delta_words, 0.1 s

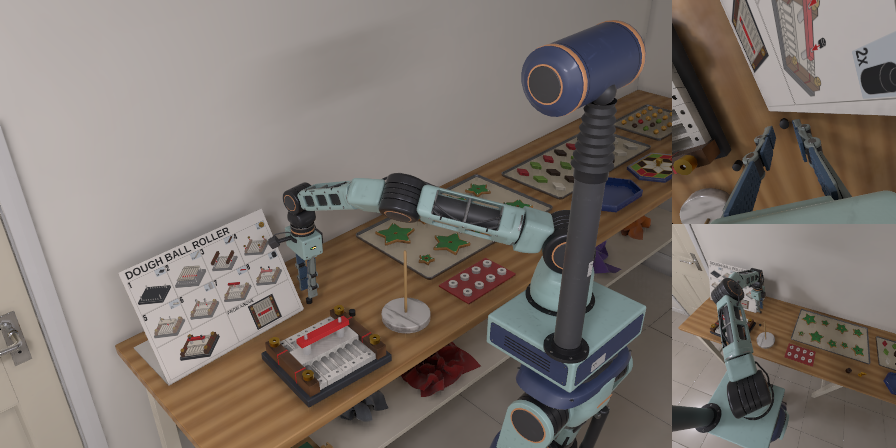R -150 1154 1568, -1 100 0, -55 -1 83, 33. Base. Camera 1210, -3 52 85, 100 6 0

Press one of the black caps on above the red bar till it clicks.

R left 1 down 16 B500500500
